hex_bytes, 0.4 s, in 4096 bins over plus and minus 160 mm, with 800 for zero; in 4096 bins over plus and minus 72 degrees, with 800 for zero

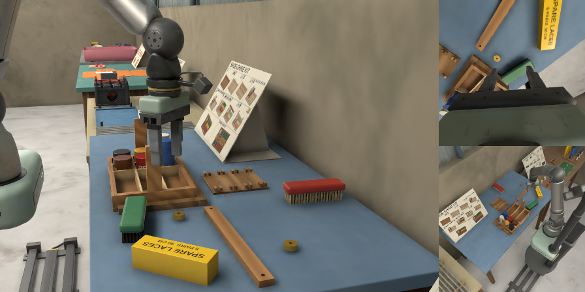R -104 271 863, 0 100 0, -43 0 -90, 63. Base. Camera 441, 0 28 96, 100 0 0

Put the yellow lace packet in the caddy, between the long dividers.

A63BD190E80280B7E26DC800800800
